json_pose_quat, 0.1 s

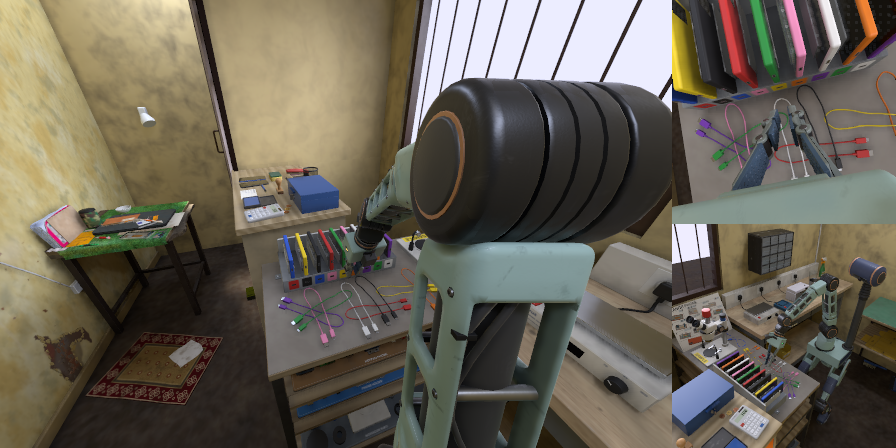R 515 -117 924, 43 -1 -90, 2 -100 2, 16. Base. Camera 6 107 1391, 83 -27 -48, -31 -95 0
{"arm": {"position": [0.515, -0.117, 0.924], "rotation": [0.007, 0.975, 0.010, 0.223], "gripper": 0.016}, "base": [0.000, 0.000, 0.000]}

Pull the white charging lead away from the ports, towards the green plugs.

{"arm": {"position": [0.522, -0.095, 0.912], "rotation": [0.001, 0.971, 0.003, 0.240]}}
